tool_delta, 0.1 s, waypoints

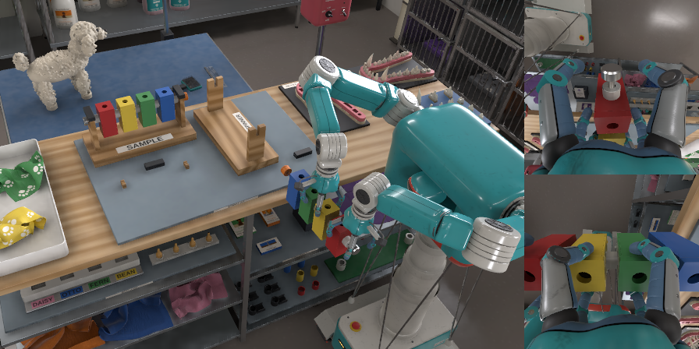R 227 1086 1038, 0 100 0, 25 0 97, 67, tips 0 -41 123, 40 0 123, 0 40 123, -39 0 123. L 299 1094 915, -7 99 10, -25 8 -96, 96, tips 0 54 123, 54 0 123, 0 -55 123, -55 0 123. Base. Camera 1256, 4 69 73, 100 -6 0

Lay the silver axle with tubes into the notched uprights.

R500500499500500500486t500527491i460502483m500460482r540502482 L499499483500500500499t500500500i500500500m500500500r500500500 B501500500
